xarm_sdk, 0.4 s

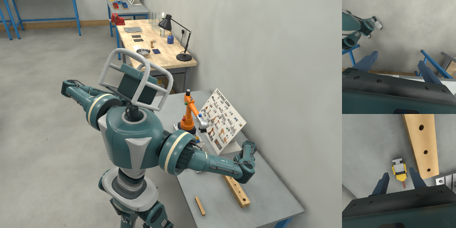R 514 -400 818, 1 0 -100, -70 72 -1, 55. L 301 343 930, 0 0 -100, 71 70 0, 110. Base. Camera -506 -524 1956, 66 42 -62, 57 -82 5
right.set_servo_cartesian([514.3, -400.3, 817.6, -179.7, 0.1, -135.7])
right.set_gripper_position(428)
left.set_servo_cartesian([300.5, 343.4, 929.6, 179.9, 0.3, 134.8])
left.set_gripper_position(850)
base.move(0.0, 0.0, 0.0)

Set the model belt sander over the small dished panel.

right.set_servo_cartesian([513.8, -401.4, 812.1, -179.2, 0.4, -135.7])
left.set_servo_cartesian([300.4, 343.5, 929.5, 179.9, 0.3, 134.8])
base.move(0.0, 0.1, 0.0)
